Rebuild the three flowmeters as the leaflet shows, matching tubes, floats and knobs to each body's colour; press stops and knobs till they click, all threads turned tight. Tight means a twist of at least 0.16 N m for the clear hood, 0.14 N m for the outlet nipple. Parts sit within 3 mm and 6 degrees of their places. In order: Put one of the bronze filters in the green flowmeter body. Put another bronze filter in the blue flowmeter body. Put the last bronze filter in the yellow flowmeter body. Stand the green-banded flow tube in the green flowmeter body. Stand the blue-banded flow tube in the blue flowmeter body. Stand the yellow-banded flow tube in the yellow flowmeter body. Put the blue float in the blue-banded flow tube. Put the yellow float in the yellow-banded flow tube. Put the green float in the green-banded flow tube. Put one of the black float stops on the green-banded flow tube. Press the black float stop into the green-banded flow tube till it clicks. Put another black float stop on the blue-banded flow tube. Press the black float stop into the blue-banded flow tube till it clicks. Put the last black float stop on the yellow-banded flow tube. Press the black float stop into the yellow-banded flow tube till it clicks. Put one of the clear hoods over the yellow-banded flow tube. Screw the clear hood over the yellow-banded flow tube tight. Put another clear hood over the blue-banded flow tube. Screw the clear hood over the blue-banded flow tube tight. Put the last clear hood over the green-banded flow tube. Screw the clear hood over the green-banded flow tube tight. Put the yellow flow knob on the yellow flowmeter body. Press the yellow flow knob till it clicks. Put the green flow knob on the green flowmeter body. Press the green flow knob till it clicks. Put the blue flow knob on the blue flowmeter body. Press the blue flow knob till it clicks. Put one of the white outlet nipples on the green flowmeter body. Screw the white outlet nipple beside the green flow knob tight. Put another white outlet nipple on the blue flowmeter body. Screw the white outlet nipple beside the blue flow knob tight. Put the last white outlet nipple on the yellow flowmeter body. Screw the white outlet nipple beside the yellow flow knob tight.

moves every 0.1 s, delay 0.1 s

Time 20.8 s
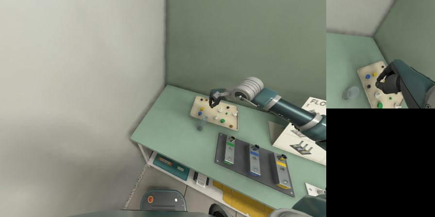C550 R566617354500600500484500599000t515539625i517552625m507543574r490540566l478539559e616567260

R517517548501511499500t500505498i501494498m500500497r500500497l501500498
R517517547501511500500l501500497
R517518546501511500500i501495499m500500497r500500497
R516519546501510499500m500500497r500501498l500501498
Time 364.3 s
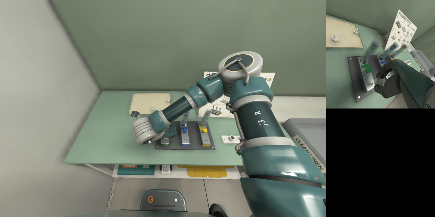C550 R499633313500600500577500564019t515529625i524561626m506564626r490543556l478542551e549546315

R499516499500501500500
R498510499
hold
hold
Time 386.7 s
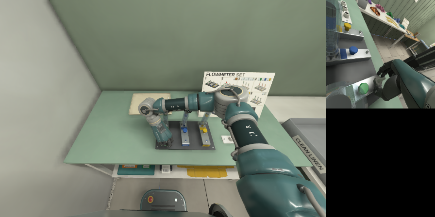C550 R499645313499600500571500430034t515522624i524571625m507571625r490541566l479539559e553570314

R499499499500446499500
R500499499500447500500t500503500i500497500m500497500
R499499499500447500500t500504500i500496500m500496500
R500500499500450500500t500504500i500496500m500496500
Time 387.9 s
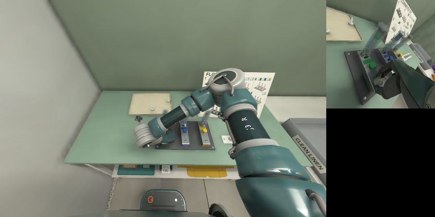C550 R499645313500600500583500555021t515528624i524564625m506565625r490541565l479539559e547558316

R499500499500544500500t501509498m500495499r500500497l501500497
R499500499500554500500i499495499r500500497e500519499
R499500499500556500500t501510497i499494498m500494498l500500498
R499499499500555500500t501512497i499493498r500500497l500500498
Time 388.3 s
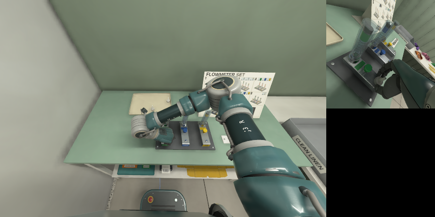C550 R500645313500600500600500507020t515529624i524564625m506564625r490541561l479539555e546564316

R499499499500555500500t501513496m500493497l500500498
R499500498500555500500i499493498r500501497l500501498e519511495
R499500498500556500500e521500496
R498499498501556500500l500501499
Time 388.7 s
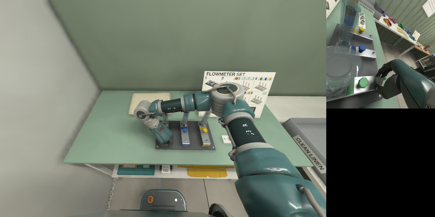C550 R500645313500600500575500434020t515529624i524564625m506564625r490541558l479540553e552570314

R498499498501555500500m500494498r499501499l500501499
R498499498500555501500e540512486
R498499498500555501500
R498499498500555501500
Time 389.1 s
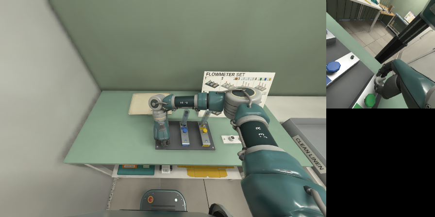C550 R499645313501600500505500400020t516529624i524564625m506563625r490542557l478541551e565571310

R498499498500555500500t499514496r500501499l500501500
R498499498500556500500
R498499498501555500500t499510498i499496499m500497499
R498499498501551500500t500503500i500499500m500499500l500499500
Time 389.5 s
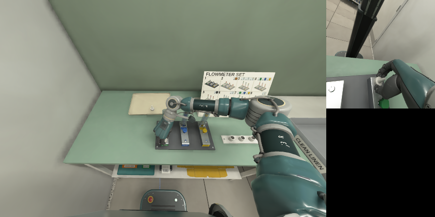C550 R499645313501600500433500426020t515528624i524563625m506563625r490543556l478542551e582573301

R498499499501547500500t501500500i500501500m500501500r500499501
R498499499501533501500t502500500i500502500m500501500
R498499499501516501500t502499499i500503500m500502500
Rt502499499i500504500m500503500
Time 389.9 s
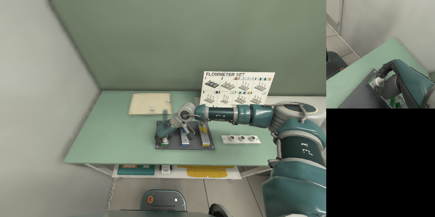C550 R499645313500600500402500481024t514525624i524564625m507564625r490542557l478541551e594570294

R499500499500500500500t501498499i500504500m500504500
hold
Rt501499500
Ri500501500m500502500l501500501
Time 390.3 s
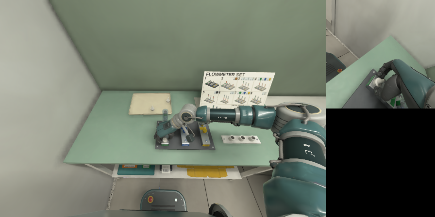C550 R499645313500600500401500485030t516523624i524568625m507568625r490542557l478541551e594570293

R500500499500486499500t500500501i500502500m500502500r500500503l501500503e495507503
R500501499500467499500m500502500r500499504l501499503
R498500499500454500500t499500500m500502500l501498506
R498500500500448500500t499500500r500497504l500499504
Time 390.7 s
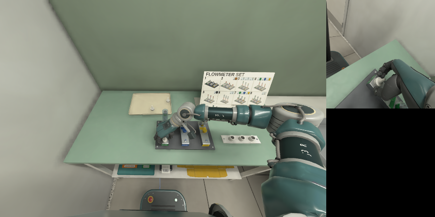C550 R499645313501600500407501464033t516522624i524570625m507570625r490541559l478540554e591572295

R498499499500446500500r500498503l500500504
R499499499500446500500r500499503l500500502
R499499499500446499500
R500500499500446499500
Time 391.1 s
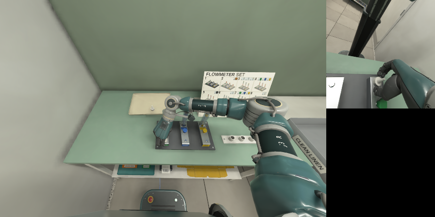C550 R499645313499600500455500411034t515522624i524571625m507571625r490539564l478539559e577574304

R499500499500446499500i500501500r500501501
R499500499500446499500r500501501
R500500500501446499500r500501501
R500500500501446499500
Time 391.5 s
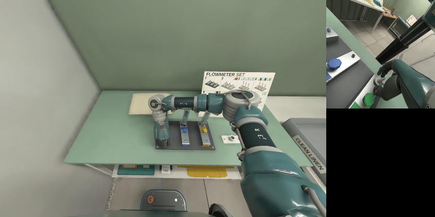C550 R499645313499600499530500405034t515522624i524571625m507571625r490540565l478539559e561573311

R500499499501446499500
R499499499501446499500e474483507
R499500499501447499500
R499500500501447499500
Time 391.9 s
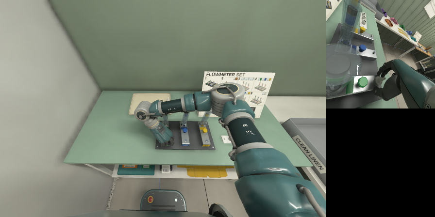C550 R500645313499600500588501452034t515522624i524571625m507571625r490540566l478539559e550568315

R500500499500447499500t500505500i500497500m500496500
R500499499500446499500
R499500499500454500500i500496500m500496500
R499500499500468500500t500504500i500497500m500496500
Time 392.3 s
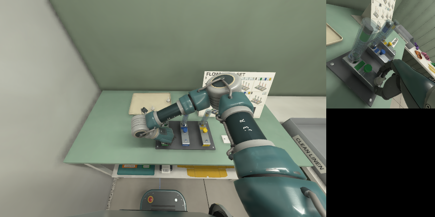C550 R500644313500600500597500526028t515526624i524569625m507569625r490540566l478539559e546560316

R499500499500482500500t500504500i500497500m500496500
Rt500504500i500497500m500496500
Rt500499500i500497500m500501500
Ri500497501m500501500
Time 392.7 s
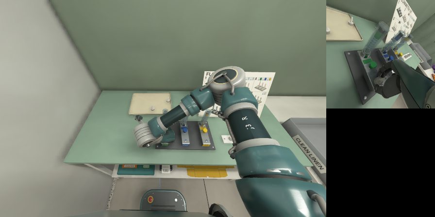C550 R499644313500600500583500555022t516528625i524566625m507565625r490540566l478539559e546556316

Rt499501500i500501501m500499500
R499500499500512500500t500508498i499499499m500496499
R499500499500532500500t501513497i499496498m499494498r500500497l501500497
R499500499500546500500m499494498
R499500499500547499500t502512497i499495499m500493498r500500497
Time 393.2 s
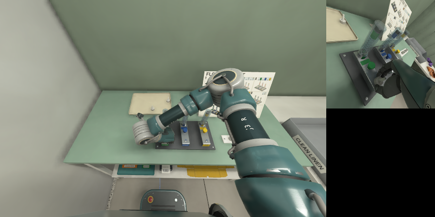C550 R499644313500600500593500537020t515529624i524565625m506565625r490540565l479539558e546559316

R499500499500544499500t502513496m500493497r500500497l501501498
R499499499501542500500t502514496i499494498m500492497l501501498
R499499499501540500500t501515496i499493498r500500497l500500498
R499500498500540500500r500500497l500500498
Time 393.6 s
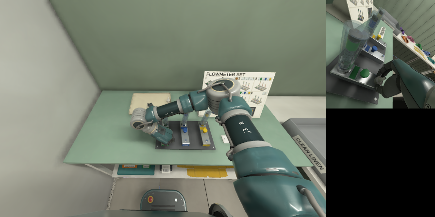C550 R500644313500600500597500474019t515531624i524565625m506565625r490540561l479540555e547566315

R499499498500540501500t501512497i499494499m500493498l500500498
R499499498500540501500t501510497i499495499m500494498r500501498l500501498
R499499498500539500500t501512497
R499500498500539500500t500510497r500501499l500501499
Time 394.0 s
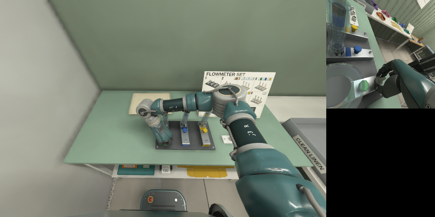C550 R500644313500600500567500426019t516530624i524565625m507565625r490540558l479540552e554571313

R499500498500540500500t500512496r499501499l500501499
R499499498500540501500t500514496i499494498m499493497
R498499498500540501500t500516495r500501499e528502490
R498499498501540500500t502516495r500501499
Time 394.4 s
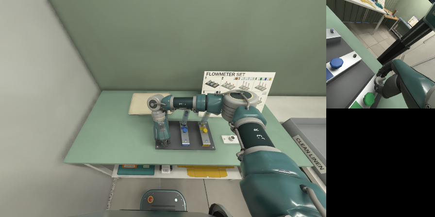C550 R500645313501600500516500401019t515529624i524564625m507564625r490541557l478541551e563574310

R497499498500540500500r500502499
R497499498500540501500t505516496m500492497
R498499498500534501500
R499499498501524500500t507516495m500496498
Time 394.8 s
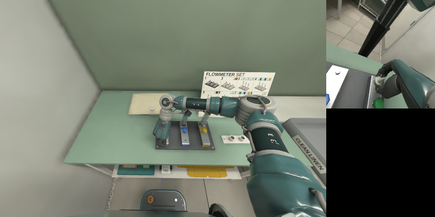C550 R499645313501600500460500408018t511529624i524564625m506562624r490543556l478542551e575575305

R499499498501517500500
R499499498500514500500t510517495
R499499497500513500500
R500499497501513500500
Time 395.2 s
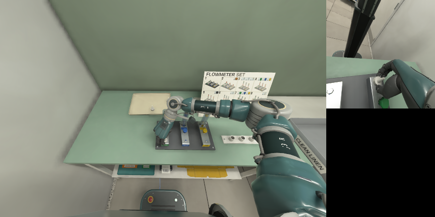C550 R499645313500600500435500424017t510530624i524564625m506561624r490543556l478542551e582575301

R500500496501518500500
R499499498500499500500t512516495i498493498m500498500
hold
hold
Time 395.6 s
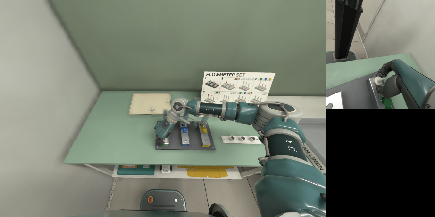C550 R499645314500600500425500434017t510531623i524564625m506561624r490543556l478542551e585575299

hold
hold
R500500497501514499500
R499500497500526499500
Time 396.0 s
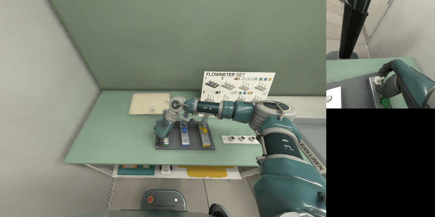C550 R499645314500600499428500431017t512530624i524564625m506560624r490543556l478542551e584575300

R500499497500521500500
Rt512515496m500498499
hold
Rm500498499
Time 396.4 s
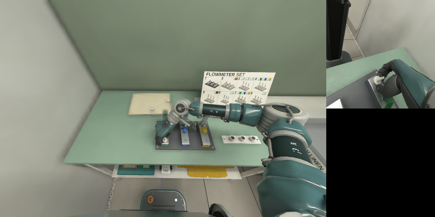C550 R499645314500600499413500450015t511532623i523564625m506559623r490543556l478542551e589575296

R500499495501502500500
R500500495501512499500
R500500495500520499500
R500499495500516500500
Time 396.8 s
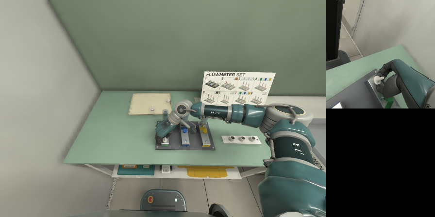C550 R499645314500600500408500460014t511532623i523564625m506558623r490543556l478542551e590574295

R499499494500507500500
hold
hold
R500500494500508499500t513513496
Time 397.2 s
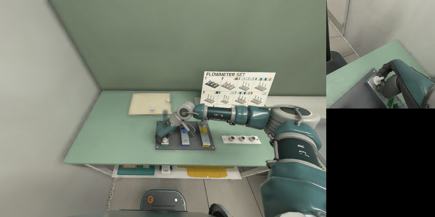C550 R499645314500600500404500471013t510533623i523564625m506558623r490543556l478542551e593574293

R500500494500516499500
R499499493500513500500i499492498
R499499493500505500500
hold
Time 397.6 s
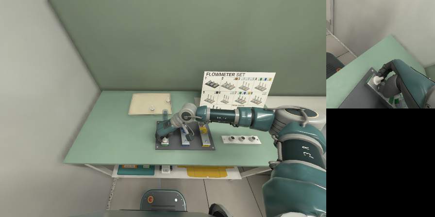C550 R499645314500600500401499486012t509534623i523563625m506557623r490543556l478542551e595573291

hold
R499500493500512499500
R499500493500524499500
R499499492500519499500t507514496m500498500
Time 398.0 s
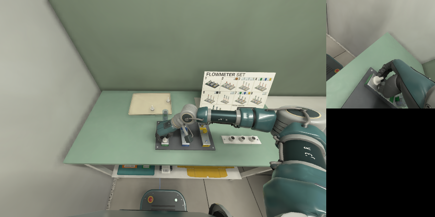C550 R499645314500600500400500498011t509534623i523562625m506557623r490543556l478542551e596573290

R499499492500508500500
Rm500498500
Ri499493498
R498499494500499499500
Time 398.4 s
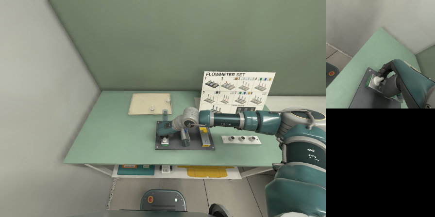C550 R499645314500600500401500511007t505537622i523562625m506556623r490543556l478542551e597572289

R498499493t511505499i500497499m500502500r500499502l500499501
R499499493t510494502i500503500m500510502r500499504l500499503
Rt509487502i501508500m500514502r500496507l501498507
R499499493t510486502i500508500m500512502r500498507
Rt510490501r500499505
Rt505496500r500501503l500500502
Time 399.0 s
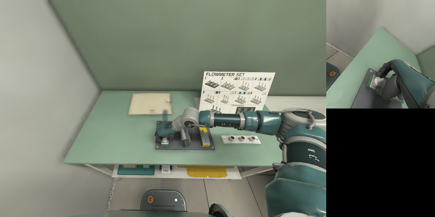C550 R499645313500600499401500511029t512525624i524569625m506569625r490540563l479539557e597572289

Rt501500500m500501500r500500502
Rt498501500l500500501
Rt498501500
R498500500
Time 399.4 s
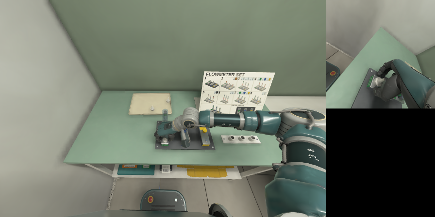C550 R499645313500600500401500510035t516521624i523571625m506571625r490540566l479539559e597572290

hold
hold
hold
R499500499500485499500
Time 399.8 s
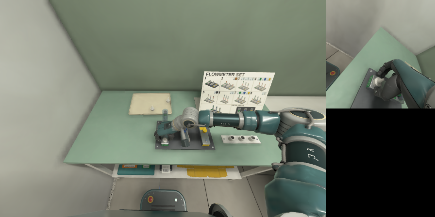C550 R499645314500600500400500510035t515522624i523571625m506571625r490540566l479539559e597572290

R499500499500470499500
R499499500500461500500
R499499499500455500500
R499499499500450500500
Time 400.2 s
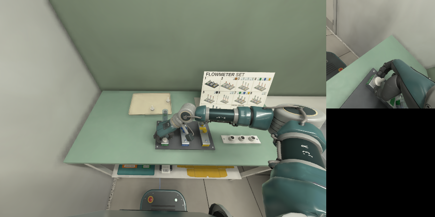C550 R499645314501600500403501476035t515522624i523571625m506571625r490540566l479539559e593572294

R498499499500447500500
R499499499499447500500
R499500499499447500500
R499500499500447499500
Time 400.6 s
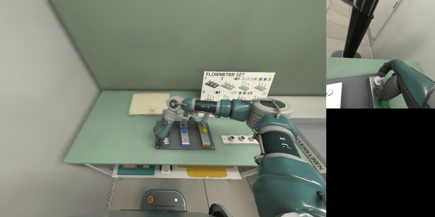C550 R499645314500600500443500418035t515522624i523571625m506571625r490540566l479539559e580575303

R500500500500447499500e457492520
R500500500500446499500
R500500500501446499500
R500500499501447499500t500503500i500497500m500496500
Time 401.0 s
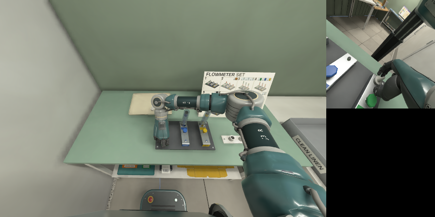C550 R499645313500600499515499401035t515522624i523571625m506571625r490540566l479539559e563573311

R500500499501447499500t500504500i500496500m500495500
R500500500501451499500t500504500m500495500
R499500500500463499500t500504500i500496500m500495500
R500500500500477499500t500503500i500496500m500500499
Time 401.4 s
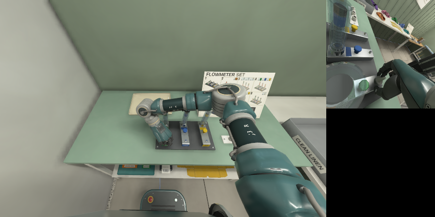C550 R499645313500600500577500437027t515525624i523568625m506567625r490540566l479539559e551569314

Rt500503500i500501500m500501499
R499500500t500503500m500501500
R499500500501500500500t500504500
hold
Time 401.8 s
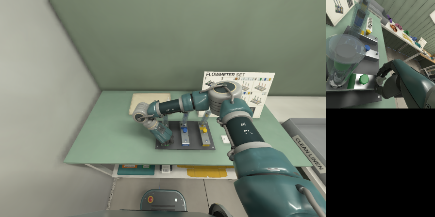C550 R499645314501600499589499454024t515529624i523568625m506568625r490540566l479539559e549568315

Rt500499500
R499500499t500503499i500498500m500497499r500500499
Rt500506498i500497499m500496498r500500497l500500497
R499500498l501500497
Rr500500497
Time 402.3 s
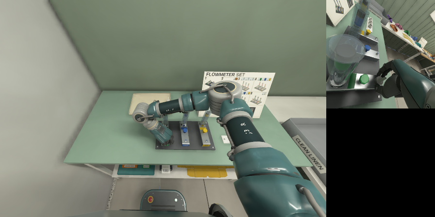C550 R499645314500600500589500454021t515531624i523567625m506567625r490540564l479539558e549568315

Rt500506499i500498500m500496499r500500497l501501498
Rt501508498m500495499l500500498
Rt501509498i499497500r500500497l500500498
Rr500500497l500500498
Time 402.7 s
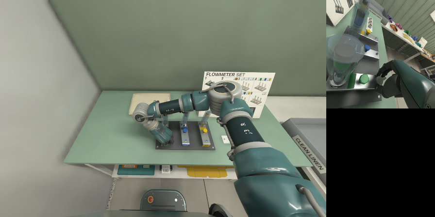C550 R499645313500600500589500454020t515531624i524566625m506567625r490540561l479540555e549568315

R499499499500511500500t500510497i499497499m500495498l500501498
R499499499500526500500r500501498l500501498
R499500498500536500500r500501498l500501498
R499500498500539500500t503511497i500496499m499493498
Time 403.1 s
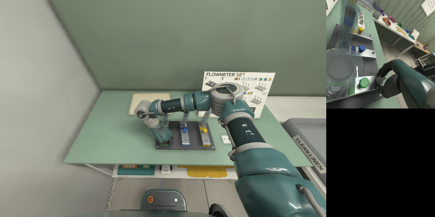C550 R500645314501600500576500435020t513531624i523566625m507567625r490540558l479541552e551569314

R498499498500532500500t505511497r499501499l500501499
R499499499500522500500
R499499499500515500500t506513497i499495499r500501499
R499499499500513500500t507514496i498494499m500494498r500502499
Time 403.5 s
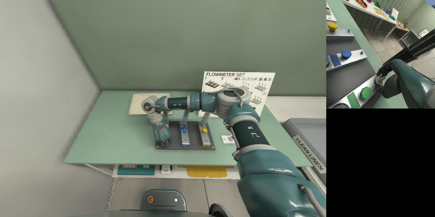C550 R499645313501600500544499410019t512531624i524566625m506565625r490541557l478542551e556572313

R499500499500496500500
Rt508514496i498493498
hold
hold
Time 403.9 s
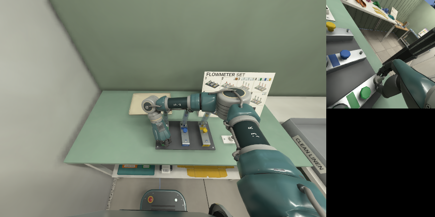C550 R499645313501600499545499411019t514532624i524567625m506564625r490543556l478542551e557572313

hold
R500500500500510500500
R500500500501520500500
R501500499501526500500
R500500499500524500500
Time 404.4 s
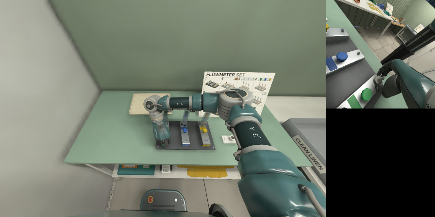C550 R499645313501600500533499406018t513532624i524567625m506564625r490543556l478542551e559573312

R500499499500516500500t510514496i498492498m500496499
hold
hold
R500500499500507500500
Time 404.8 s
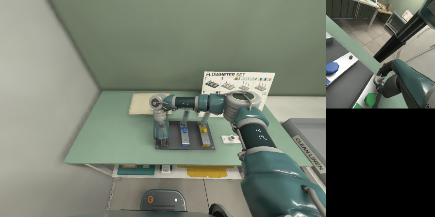C550 R499645313501600500511500401017t511533623i524566625m506564625r490543556l478542551e564574310

R500500499500513500500t512514496
R500499499500510500500
hold
R500500498500501499500
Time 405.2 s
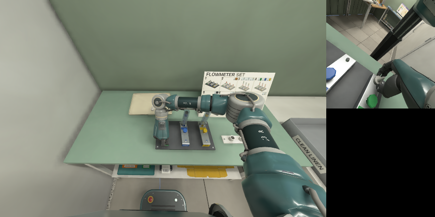C550 R499645313500600500500500400017t511533623i524566625m506564625r490543556l478542551e566574309

hold
hold
R499500499500500500500
hold
hold
hold
R499500499500500500500i498491498
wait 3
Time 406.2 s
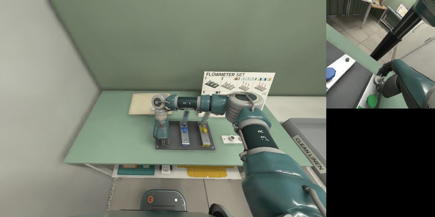C550 R499645313501600499501499400017t511533624i524566625m506563625r490543556l478542551e566574310

Rt512513496i498491497m499497499
Rt506506499i499496499m500499500
R500499499501502500500t499500500i500501500m501500500
R501499498t500499500m501501500
Rt501498500i500502500m500502500
R500500499t502498500i500502500m500503500
Rt502497500i500504500m500504500
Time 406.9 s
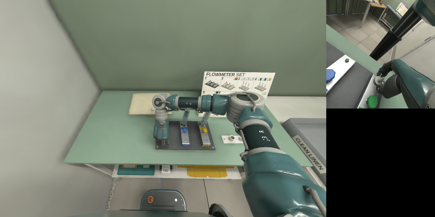C550 R499645313501600500499500400021t509530624i524568625m507565625r490543556l478542551e567574309

Rt503493500i500504500m500506500r500499502l500500502
Rt504493500i500502500m500504500r500498506l500499503
Rr500499504l501497504
Rt502498500i500499500l501498505
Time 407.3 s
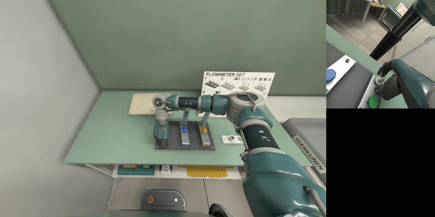C550 R499645313501600500499500400032t513524624i524572625m506571625r490542558l478541553e566574309

Rr500498504l500500503
Rl500500503
hold
Rr500500502
